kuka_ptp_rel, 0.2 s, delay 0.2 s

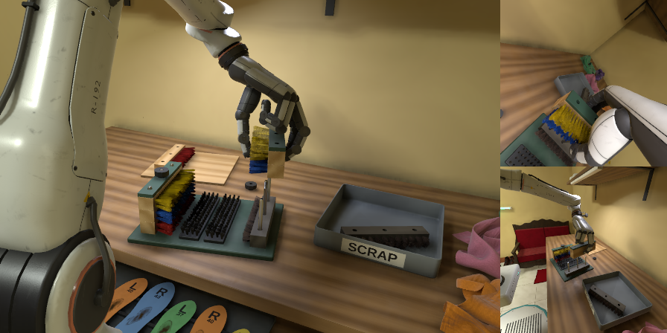R joints -11 20 89 -69 98 56, 612 -29 174, -24 -8 -97, 33 -94 -1, 61, tips 21 25 177, 34 107 178, 9 107 178, -14 59 81, -31 59 73. Torso joints 461. Base. Camera -147 -295 461, 86 35 -38, 39 -92 4

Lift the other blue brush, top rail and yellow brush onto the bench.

PTP_REL {A1 0.98, A2 4.89, A3 -7.22, A4 0.67, A5 -3.69, A6 -5.51}
GRIP(46.4)
